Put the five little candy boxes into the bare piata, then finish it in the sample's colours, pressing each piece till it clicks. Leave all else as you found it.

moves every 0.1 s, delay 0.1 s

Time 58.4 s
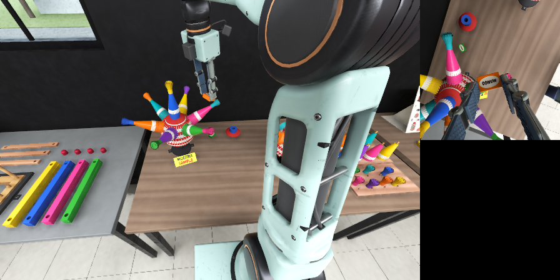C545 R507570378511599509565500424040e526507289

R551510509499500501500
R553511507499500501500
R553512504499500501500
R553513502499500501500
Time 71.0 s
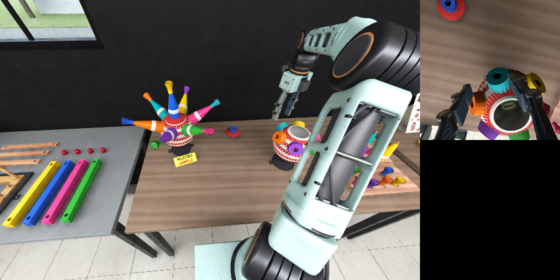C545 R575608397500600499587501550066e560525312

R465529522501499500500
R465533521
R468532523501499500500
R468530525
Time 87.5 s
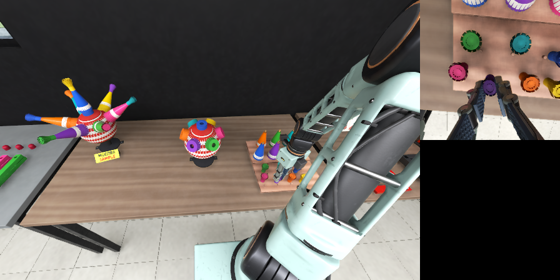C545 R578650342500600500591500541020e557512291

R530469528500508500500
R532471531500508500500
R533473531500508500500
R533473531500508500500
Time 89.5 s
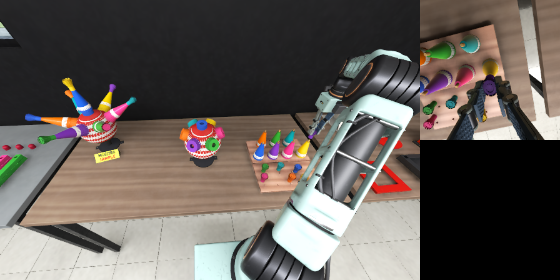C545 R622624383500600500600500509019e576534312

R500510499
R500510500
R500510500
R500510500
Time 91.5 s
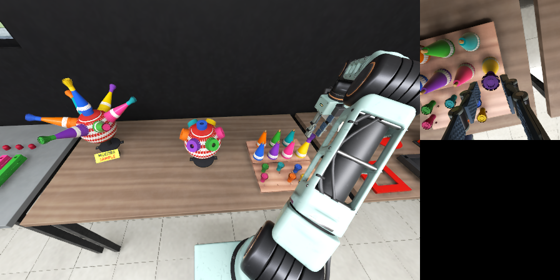C545 R621622380500600500600500509041e574531309

R484500466500501500500
R481519464
R480533467
R481537471
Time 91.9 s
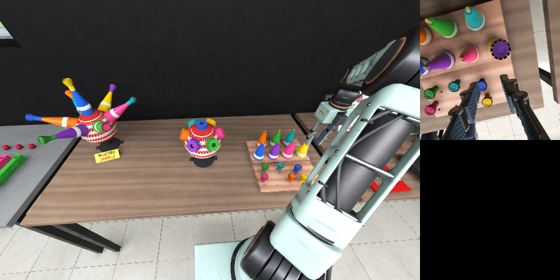C545 R613628366500600500600500509041e569521300

R483539475
R486536480
R491530488
R496522495500501500500
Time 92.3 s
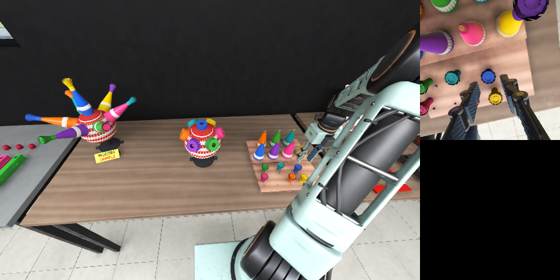C545 R607644357500600500600500509041e569520299

R498512498
hold
hold
hold
hold
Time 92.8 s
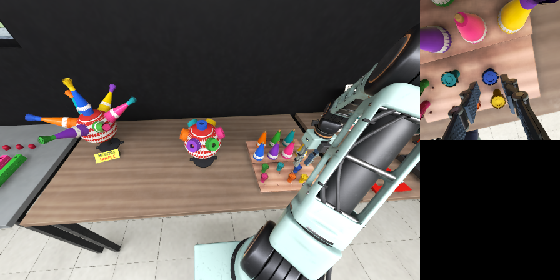C545 R607647356500600500600500508041e569521300

hold
R500506501
R501513502
R501517502
R500517501
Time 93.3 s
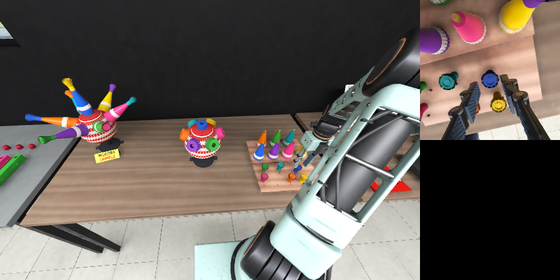C545 R607652357500600500600500508041e571524302

R500515500
R500512500500500500476
R500506500
R500503500
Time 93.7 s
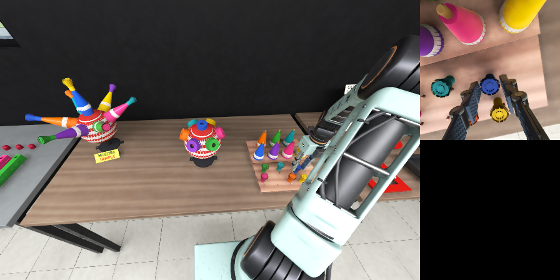C545 R607656357500600500600500508028e572526304

hold
hold
hold
hold
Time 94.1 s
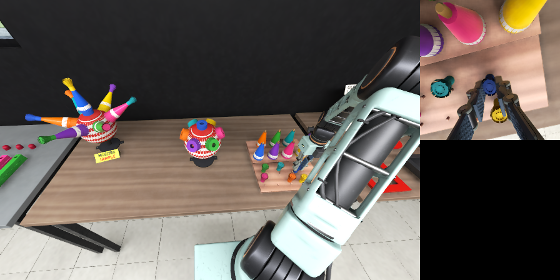C545 R607656357500600500600500508020e573526304

R500490501
R498479502500500500496
R492469509
R486462517
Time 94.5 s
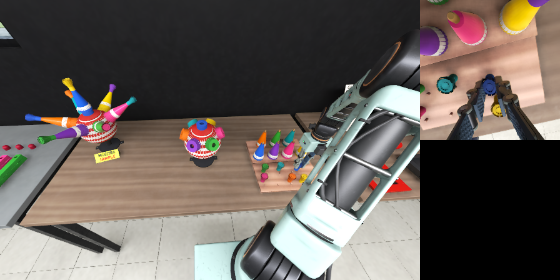C545 R605646360500600500600500508019e569522302

R481461524
R479463528
R480464532
R481466532
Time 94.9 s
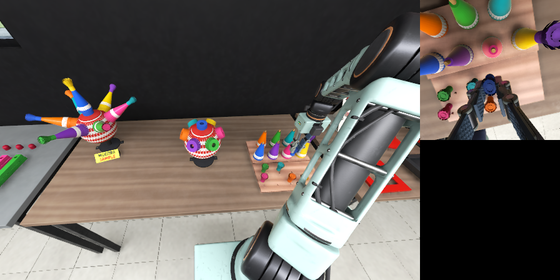C545 R596630372500600500600500508019e562519303

R478469536
R475475537
R471482537
R468486536
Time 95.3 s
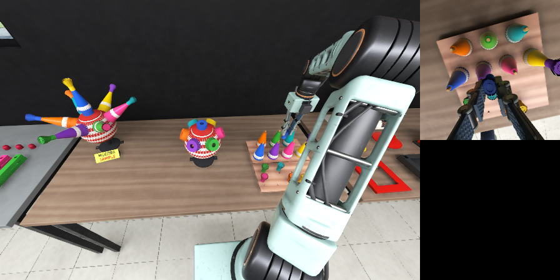C545 R584619389500600500600500508019e558522309

R468494534
R471501531e495514519
R480508521
R488512512
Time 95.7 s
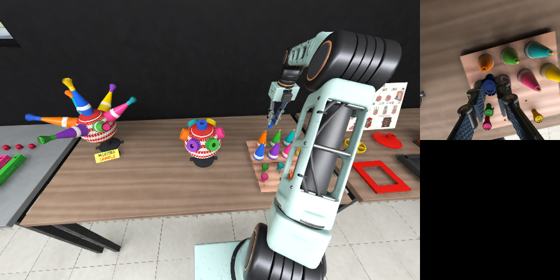C545 R574620400500600499600500508019e555528317

R495509504
R499503501
hold
hold
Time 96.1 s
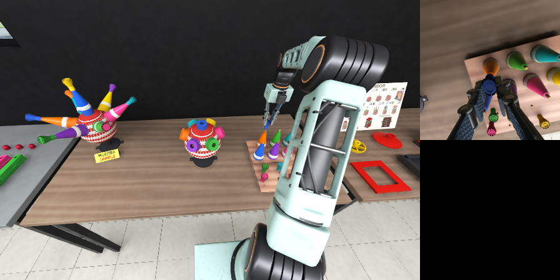C545 R573622401500600500600500508019e555528318

R501505498
R502510497
R501511498
R500510499
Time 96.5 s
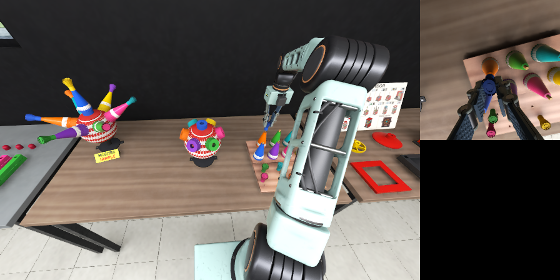C545 R573625400500600500600500508019e555529319

R500511499
R500511500
R500510501
R500509500
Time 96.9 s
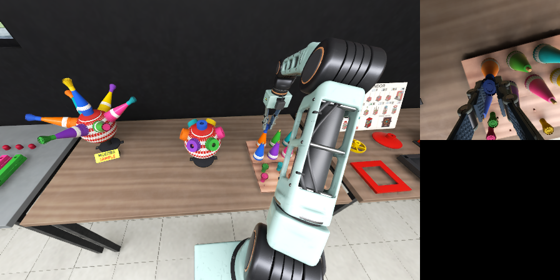C545 R573628400500600500600500508019e556530320

R500510500
hold
hold
R500504499
R500501499499500500521
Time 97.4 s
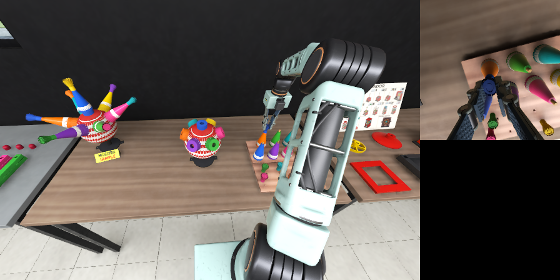C545 R573629400500600501600500508019e556529320

R500500499
hold
R499499500
hold
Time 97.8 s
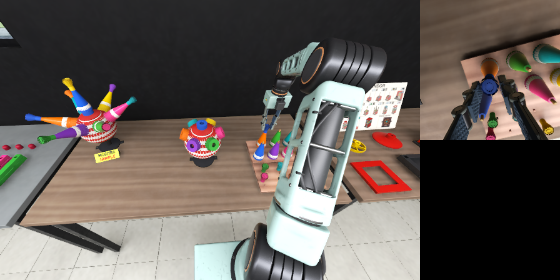C545 R573629400500600500600500508041e555529319

hold
R500498500
R500490500
R500481498
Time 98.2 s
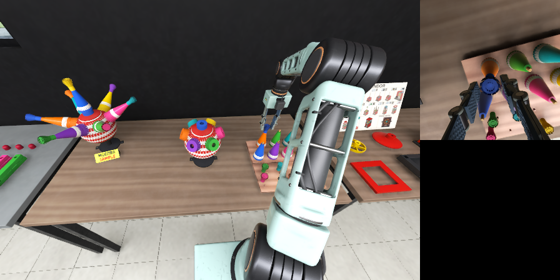C545 R573627400500600500600500508041e555529319

R498477486
R495479472
R493490460
R492503453
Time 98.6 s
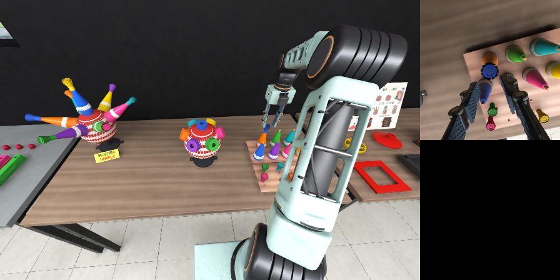C545 R572619391501600500600499508041e552519308

R492514453
R493520454
R493523455
R493524456
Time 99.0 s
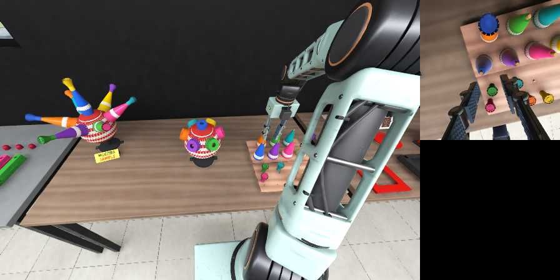C545 R568626371501600501600499508041e549512296

R492525455
R491525456
R492525461
R493527467
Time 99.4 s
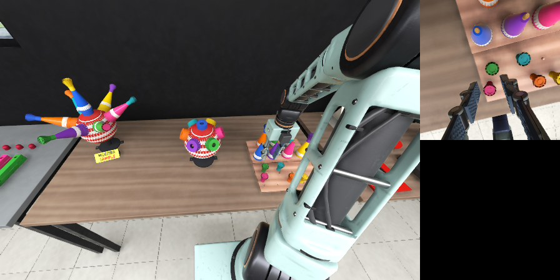C545 R564638350500600501600500508041e546508288

R495524479
R498519490
R499510497
hold
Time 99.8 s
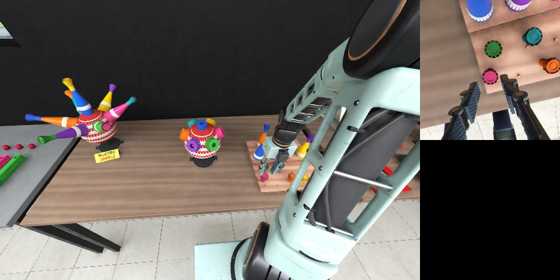C545 R563647343500600500600500508041e547509290

R500500500
hold
hold
hold
R501506501
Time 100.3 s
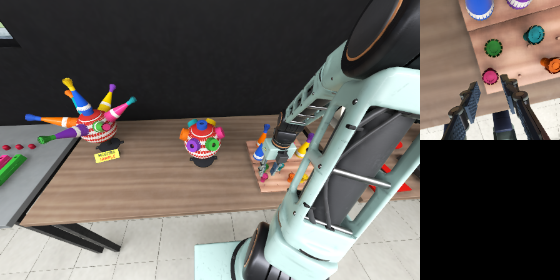C545 R563647344500600500600500508041e547509290

R501513502
R501517502
R500517501
R500515501
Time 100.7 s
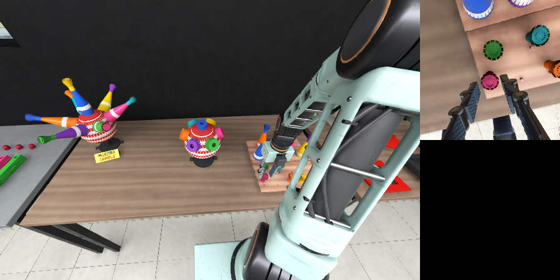C545 R563653344500600500600500508041e550512296

R500511500500500500476
R500506500
R500503500
hold
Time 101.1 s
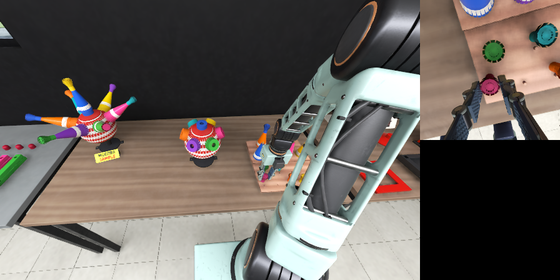C545 R563656344500600500600500508026e551513298

hold
hold
hold
hold
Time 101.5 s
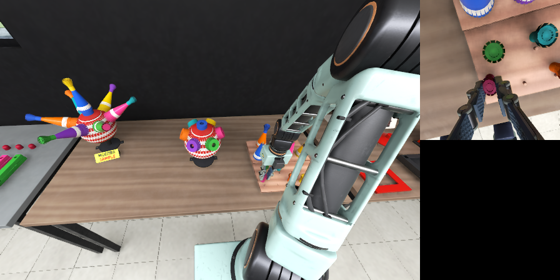C545 R563657344500600500600500508020e551513298

hold
R500490500500500500496
R501479501
R504468508
R508463517
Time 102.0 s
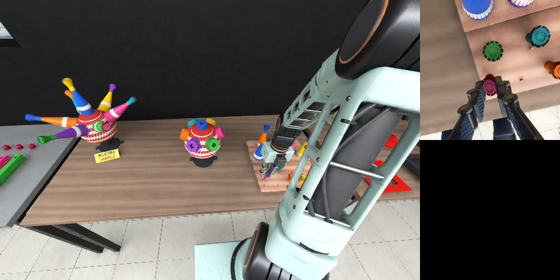C545 R564648346500600500600500508019e548510293

R513464526
R516468532
R517470537
R517471538
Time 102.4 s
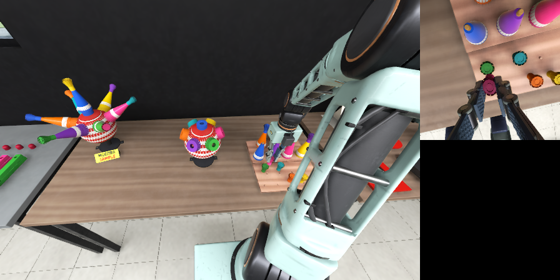C545 R571631361500600499600500507019e549510293

R517472538
R517474538e513510516
R519478541501500500500
R521482542
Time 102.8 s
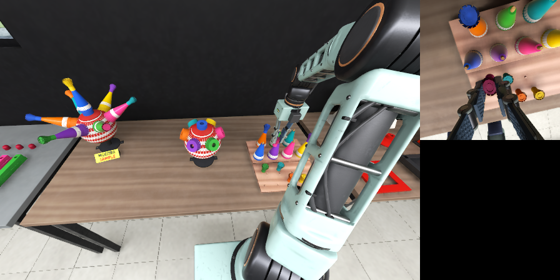C545 R578621376500600499600500508019e554515301

R522487543
R523492543
R522499541
R520505538
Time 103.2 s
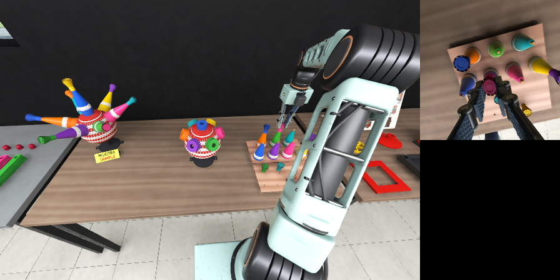C545 R589618397499600499600501508019e561528315

R514511526
R508514513
R503509505
hold
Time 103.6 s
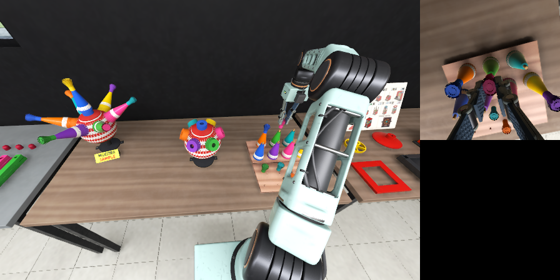C545 R592622402500600500600500507019e563535321

hold
hold
R500504498
R501509497
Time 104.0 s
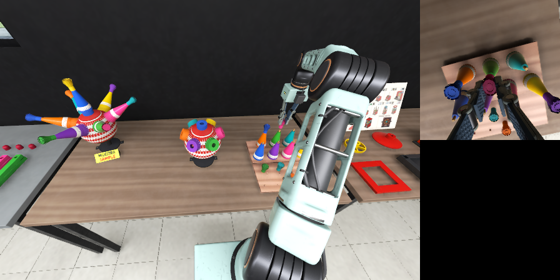C545 R592623402500600500600500508019e563535321

R501511497
R501511498
R500510500
R500510500
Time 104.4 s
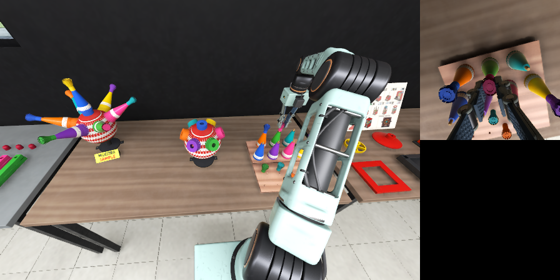C545 R592628401500600500600500507019e564536321

R500510500
R500510500
hold
hold
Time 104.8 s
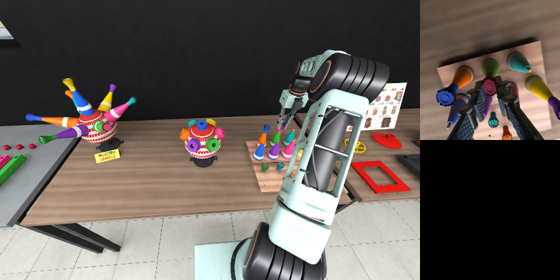C545 R593629402500600501600500507019e564536322

hold
R499505499
R499501499499500500521
R499500499
R500499500
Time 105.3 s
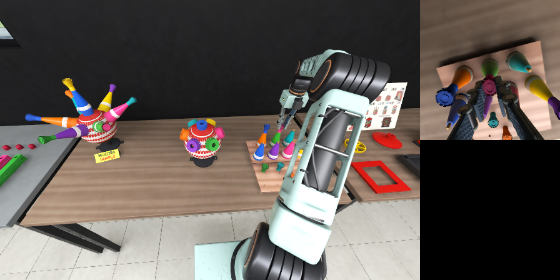C545 R592629401500600500600500507032e564536321

hold
R500498500
R500489500
R500479498
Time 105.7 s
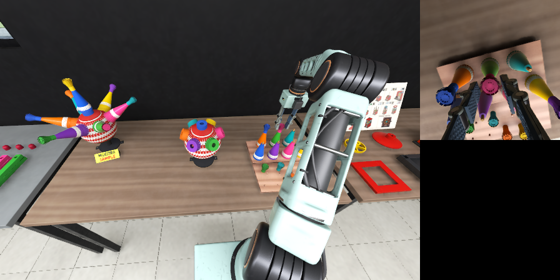C545 R592628401500600500600500507041e563535321

R498475486
R496478472500501500500
R494488460
R492502453499501501500
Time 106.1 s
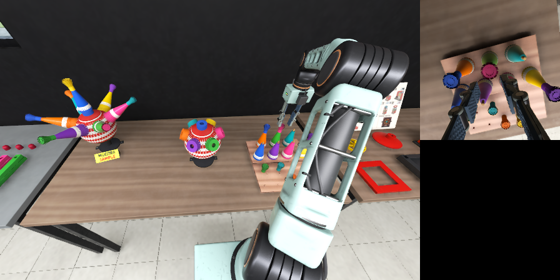C545 R591618390501600501600499507041e560524311

R492516453499501501500
R493524455500502500500
R494530459
R496534463499501500500
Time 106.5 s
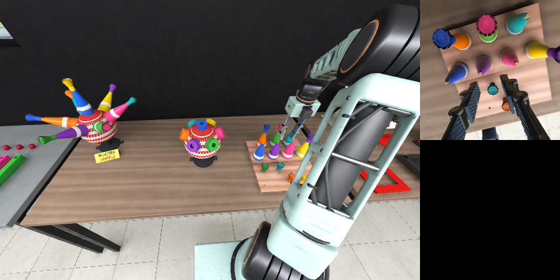C545 R587628370500600501600500505041e557516300

R498538469
R498539476499501501500
R498532486
R500522494
